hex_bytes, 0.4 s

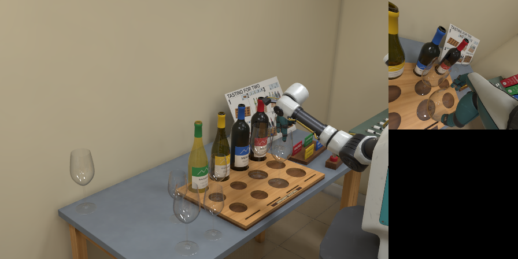R 350 746 1722, 0 100 0, -1 0 100, 67, tips 15 5 125, 24 87 125, 7 88 125, -10 42 56, -22 42 51. Base. Camera 989, 0 39 92, 100 0 0

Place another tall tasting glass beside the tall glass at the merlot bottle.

8027FF8558008008007077F569982480C8BE80C8028AB81B800800800800800800800800800
